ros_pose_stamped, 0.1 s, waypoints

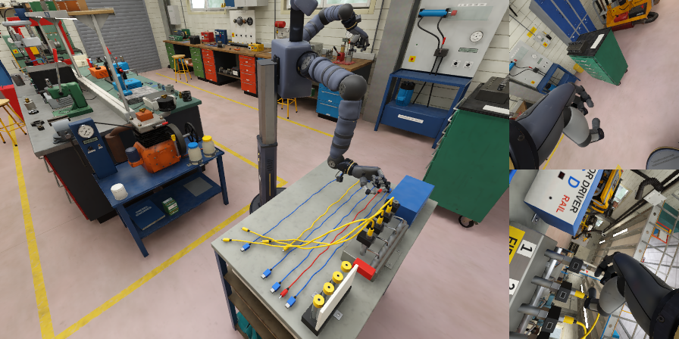R 156 -760 186, -7 -98 -18, 99 -9 12, 13, tips 17 27 106, 18 67 108, 6 43 74, -10 40 66, -22 39 60. L 411 -22 546, 0 0 -100, -100 0 0, 13, tips 17 -27 106, 17 -67 107, 6 -43 74, -10 -40 66, -21 -39 60. Base. Camera -421 -1331 807, 13 80 -59, 98 -19 -4
right_pose: {position: {x: 0.1563, y: -0.7603, z: 0.1860}, orientation: {x: 0.595, y: 0.487, z: -0.440, w: 0.464}}
right_gripper: {position: 0.0130}
right_thumb: {thumb_x: 0.0173, thumb_y: 0.0270, thumb_z: 0.1063}
right_index: {index_x: 0.0176, index_y: 0.0668, index_z: 0.1079}
right_middle: {middle_x: 0.0063, middle_y: 0.0432, middle_z: 0.0742}
right_ring: {ring_x: -0.0100, ring_y: 0.0400, ring_z: 0.0655}
right_little: {little_x: -0.0217, little_y: 0.0392, little_z: 0.0595}
left_pose: {position: {x: 0.4108, y: -0.0215, z: 0.5456}, orientation: {x: 0.708, y: -0.706, z: 0.000, w: 0.000}}
left_gripper: {position: 0.0131}
left_thumb: {thumb_x: 0.0174, thumb_y: -0.0270, thumb_z: 0.1063}
left_index: {index_x: 0.0174, index_y: -0.0669, index_z: 0.1073}
left_middle: {middle_x: 0.0061, middle_y: -0.0433, middle_z: 0.0744}
left_ring: {ring_x: -0.0099, ring_y: -0.0401, ring_z: 0.0662}
left_little: {little_x: -0.0209, little_y: -0.0390, little_z: 0.0599}
base: {forward: 0.0000, left: 0.0000, turn_left: 0.000}

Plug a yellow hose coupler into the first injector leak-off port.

right_pose: {position: {x: 0.1799, y: -0.7146, z: 0.1707}, orientation: {x: 0.676, y: 0.478, z: -0.384, w: 0.409}}
right_gripper: {position: 0.0131}
right_thumb: {thumb_x: 0.0170, thumb_y: 0.0274, thumb_z: 0.1062}
right_middle: {middle_x: 0.0063, middle_y: 0.0435, middle_z: 0.0750}
right_ring: {ring_x: -0.0101, ring_y: 0.0400, ring_z: 0.0650}
right_little: {little_x: -0.0212, little_y: 0.0393, little_z: 0.0580}
left_pose: {position: {x: 0.4108, y: -0.0213, z: 0.5456}, orientation: {x: 0.708, y: -0.706, z: 0.000, w: 0.000}}
left_gripper: {position: 0.0132}
left_thumb: {thumb_x: 0.0174, thumb_y: -0.0268, thumb_z: 0.1064}
left_index: {index_x: 0.0173, index_y: -0.0670, index_z: 0.1073}
left_middle: {middle_x: 0.0060, middle_y: -0.0434, middle_z: 0.0745}
left_ring: {ring_x: -0.0100, ring_y: -0.0401, ring_z: 0.0662}
left_little: {little_x: -0.0214, little_y: -0.0390, little_z: 0.0603}
base: {forward: -0.0001, left: 0.0000, turn_left: -0.001}
